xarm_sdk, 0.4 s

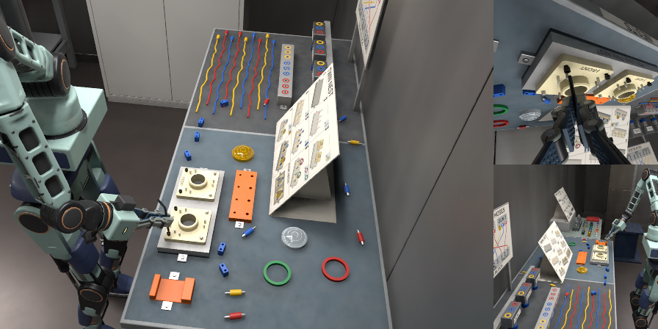R 355 -204 108, 55 53 -64, -69 72 1, 4. Base. Camera 588 -889 1001, -4 71 -70, 99 9 4
arm.set_servo_cartesian([354.6, -204.1, 108.0, 179.5, 50.2, -136.6])
arm.set_gripper_position(27)
base.move(0.0, 0.0, 0.0)

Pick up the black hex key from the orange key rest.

arm.set_servo_cartesian([354.1, -205.7, 107.1, 180.3, 50.0, -136.1])
arm.set_gripper_position(0)
base.move(-0.2, -0.1, 0.0)
